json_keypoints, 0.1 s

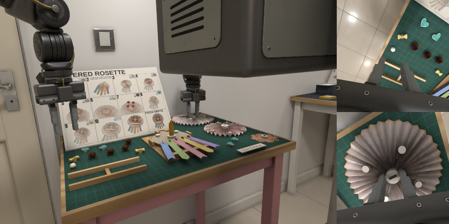R 701 -227 28, 10 -2 -99, -20 -98 0, 29. L 450 323 123, 0 0 -100, 28 -96 0, 34. Base. Camera -167 301 279, 89 -41 -22, -43 -90 -5
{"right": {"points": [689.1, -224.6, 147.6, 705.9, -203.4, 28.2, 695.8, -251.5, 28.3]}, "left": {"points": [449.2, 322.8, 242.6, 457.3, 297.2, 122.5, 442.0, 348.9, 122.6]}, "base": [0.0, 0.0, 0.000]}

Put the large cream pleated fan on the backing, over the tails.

{"right": {"points": [680.4, -221.0, 171.8, 696.3, -204.5, 52.3, 688.0, -243.2, 52.4]}, "left": {"points": [449.1, 322.8, 242.6, 457.2, 297.2, 122.6, 441.9, 348.9, 122.7]}, "base": [0.1, 0.0, 0.000]}
